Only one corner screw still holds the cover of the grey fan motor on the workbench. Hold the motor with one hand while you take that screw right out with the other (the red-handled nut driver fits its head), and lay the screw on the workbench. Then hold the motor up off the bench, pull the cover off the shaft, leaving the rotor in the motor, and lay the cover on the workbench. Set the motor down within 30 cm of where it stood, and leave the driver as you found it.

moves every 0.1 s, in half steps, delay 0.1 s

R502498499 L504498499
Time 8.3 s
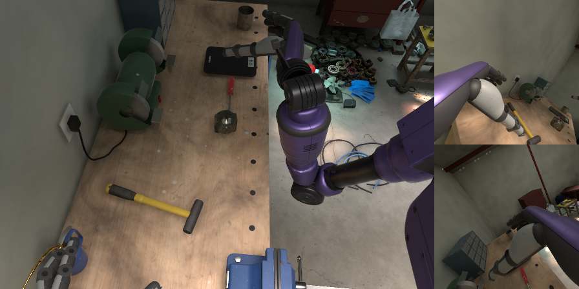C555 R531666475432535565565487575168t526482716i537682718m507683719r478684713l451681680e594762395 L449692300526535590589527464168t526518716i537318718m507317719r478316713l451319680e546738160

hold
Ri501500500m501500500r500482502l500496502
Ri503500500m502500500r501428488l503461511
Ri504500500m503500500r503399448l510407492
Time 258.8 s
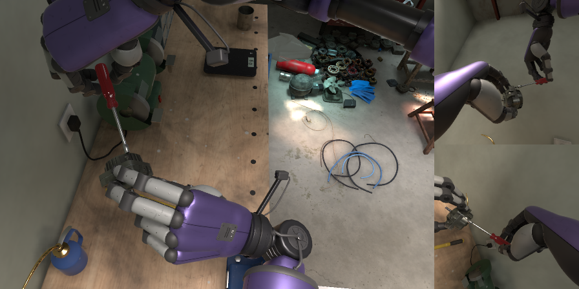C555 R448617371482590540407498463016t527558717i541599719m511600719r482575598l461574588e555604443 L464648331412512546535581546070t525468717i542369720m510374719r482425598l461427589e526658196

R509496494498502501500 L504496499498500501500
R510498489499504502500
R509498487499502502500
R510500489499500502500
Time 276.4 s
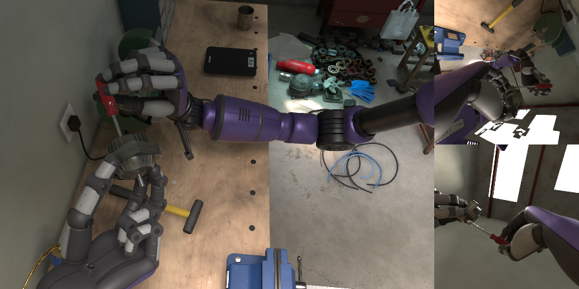C555 R449626373423455455550413500015t527558717i541599719m512600719r482575598l461574588e603707412 L466631327531443577451422462070t525468717i542369719m510374719r482425598l461427589e532668197

R501494504
R501494504
R503496503
hold
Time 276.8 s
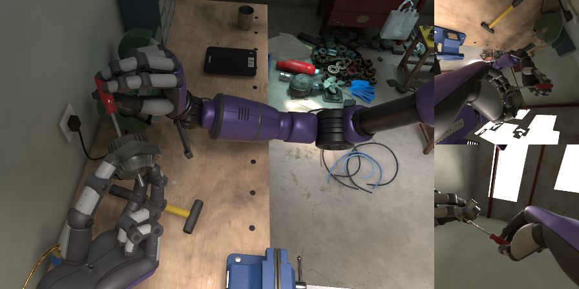C555 R448626374423455455550413500015t527558717i541599719m512600719r482575598l461574588e603706413 L466631327531443577451422462070t525468717i542369719m510374719r482425598l461427589e532668197

hold
hold
R502498501503502495500
R501498504506504490500 L504494501499498502500
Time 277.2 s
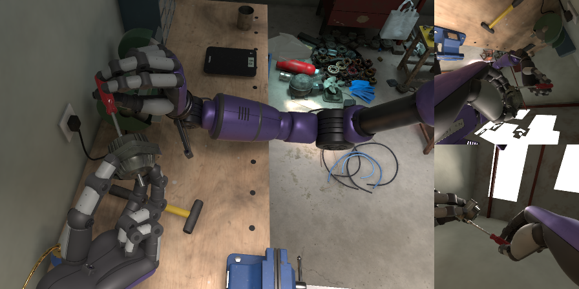C555 R448626374422456455550413500015t527558717i541599719m512600719r482575598l461574588e603706413 L466631327531443577451422462070t525468717i542369719m510374719r482425598l461427589e532668197

R503494505508506481500 L509492502492494519500
R505492505510508475500 L515488502485490537500
R509488502515510469500 L519484501478486549500
R510486499516510467500 L521484501474482557500
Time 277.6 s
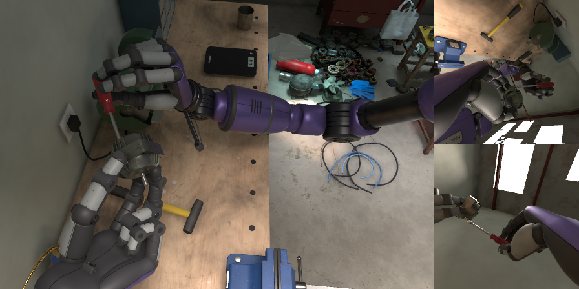C555 R447626375415472456535407492015t527558717i541599719m512600719r482575598l461574588e610706420 L467631328536455582468412465070t525468717i542369719m510374719r482425598l461427589e531667193

R510484499516510467500 L519488503472482559500
R510484497517510469500 L520492505472482557500
R507484496517510469500 L518494506474482557500
R505486497517510469500 L520496505476484556500
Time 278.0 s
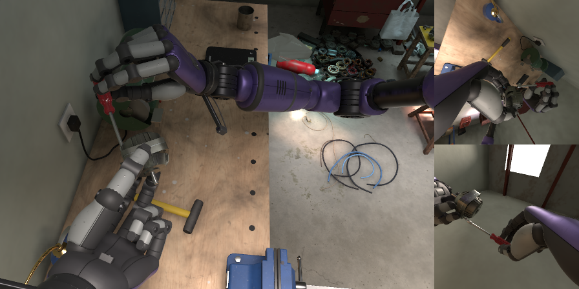C555 R447626374408500461509403479015t527558717i541599719m512600719r482575598l461574588e620698438 L471632329536489593513402483070t525468717i542369719m510373719r482425598l461427589e528662180

R506484498517510469500 L520498505475484554500
R506484498517510469500 L519500508475484552500
R506482498515510469500 L517502510476486550500
R504482499515508469500e460372575 L515504509476486550500t507451487m500523492e486466493
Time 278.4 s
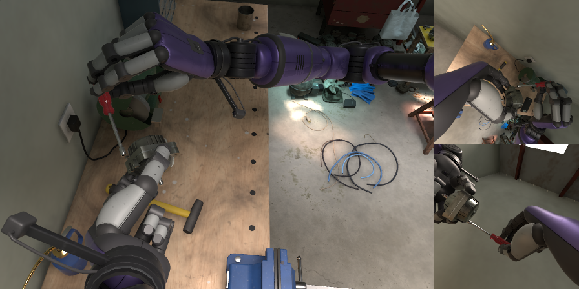C555 R447625374409531471479408468015t527558717i541599719m512600719r482575598l461574588e621672463 L473636331519522596557418507070t524467717i542369719m510373719r482425598l461427589e525654171

R503484497515508471500e454378560 L514506507477488547500e487470499
R503486497513506472500e450388544 L514504507479488545500e489476507
R501488498514506474500e448404528 L512506507480488542500e491484513
R499486498514502476500e441420513 L510506508482488540500e492488517
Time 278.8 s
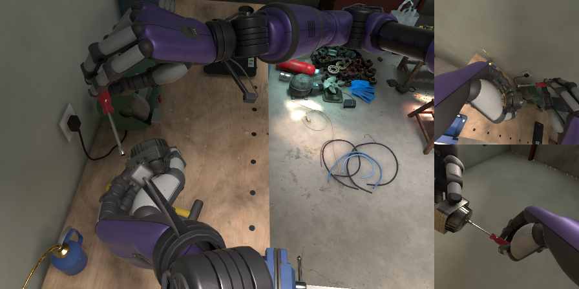C555 R446624373417552481457418461015t527558717i541599719m512600719r482575598l461574588e614650473 L474638332498540592581447525070t524468717i542369719m511373719r482425598l461427589e523648171

R499484496514500476500e436438502 L508510508481488538500e493490520
R498484492514502476500e428458486 L508510506482488540500e494492522
R497480490518504475500e414476471 L508512508481488544500e495492526
R497480488520504472500e403476462 L506512507479486547500e494492531
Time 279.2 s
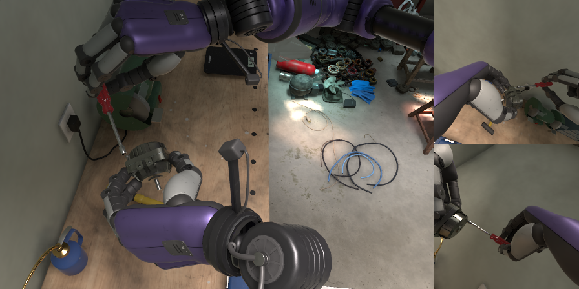C555 R445624373426567489444431455015t527558717i541599719m512600719r482575598l461574588e607641474 L473641333478548585589474537070t524468717i542370719m511374719r482425598l461427589e521646174

R498478486520506472500 L503514505477484547500e494494533
R498478486520508474500t508546482m497482492 L502514506477484547500e495494536
R501478487522510474500 L500516506476484552500e496492538
R503478487524514473500 L499516504475484554500e495488543
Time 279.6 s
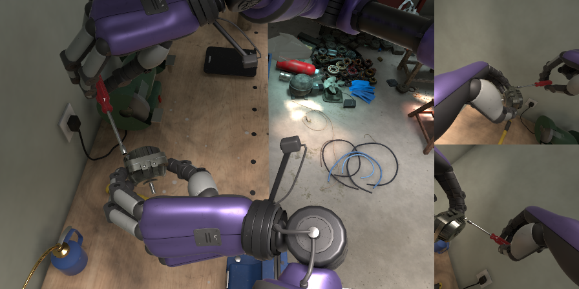C555 R445621372443582504428452449016t527558717i541599719m511600719r482575598l461574588e589632468 L471644333450547573586516548070t524468717i542370719m511374719r482425598l461427589e520643182

R503478487524516473500 L497516503475482554500e495488543
R505482486524518473500 L492514502475482554500e504512540
R506482490524522473500 L490514501475484554500e521554532
R508486492522524474500 L489514499477484554500t508450487e532584520
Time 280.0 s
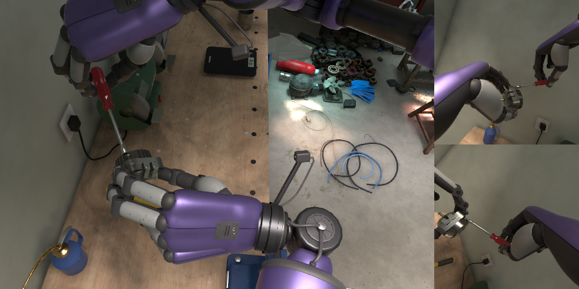C555 R447619371466590527413481455016t527558717i541599719m510600719r482575598l461574588e564616452 L468647332422530555560563550070t524468717i542370719m511374719r482425598l461427589e520645194

R508488492517522479500 L493510498481486546500e536586509
R507490494514518484500 L495508497485490537500e535576501
R506494498508510490500 L500502500494496522500e524548496
R506496498 L502500499
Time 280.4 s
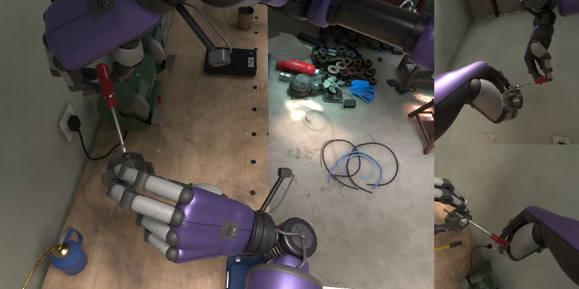C555 R448617371483590539406497466016t527558717i541599719m510600719r482575598l461574588e554608442 L465648331412513545535582545070t526468718i542370719m511374719r482425598l461427589e527659196

R504498501501500502500
hold
hold
R505500495500498500500 L501496498
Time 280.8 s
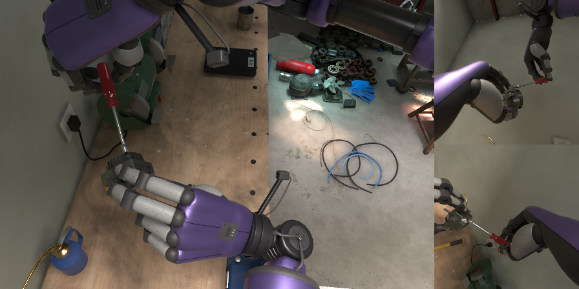C555 R449617371482590540406497466016t527558717i541599719m510600719r482575598l461574588e554608442 L465648331412513546535582545070t526468718i542370719m511374719r482425598l461427589e527659196

R508500492500496500500
R510500491 L502496499501498502500
R508500492499498502500
R505504495499498502500
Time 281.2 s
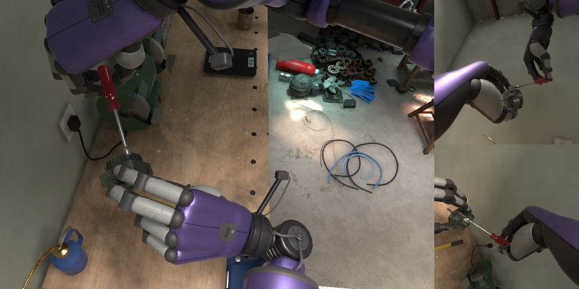C555 R449618370481590540407497464016t527558717i541599719m510600719r482575598l461574588e554608442 L464648331412512545535582546070t526468718i542370719m511374719r482425598l461427589e527659196

R503508497499498504500
R501510498499498504500 L502496501
R502510499497498503500
R503510503490494503500
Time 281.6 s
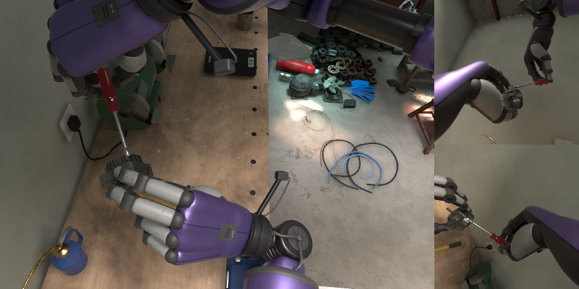C555 R449620370478590538407493463016t526558717i541599719m510600719r482575598l461574588e556611444 L465648331412512545535582546070t526468718i542370719m511374719r482425598l461427589e527660196

R502512506484492500500
R498516509479492499500
R496520509477492498500
R499516504482492503500t507545482
